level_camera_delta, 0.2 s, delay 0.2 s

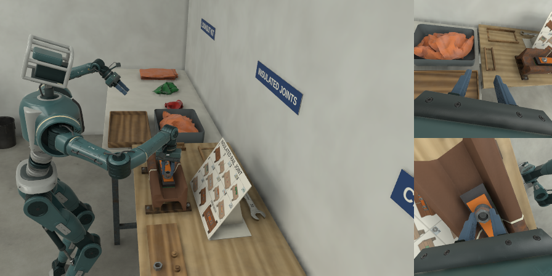R -105 881 1371, 0 100 0, -100 0 5, 29. L -414 698 1921, 75 66 -1, -1 -1 -100, 50. Base. Camera 1018, 4 45 89, 100 -9 0

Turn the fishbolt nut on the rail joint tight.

R500500500500498500512 L500500500 B500500500
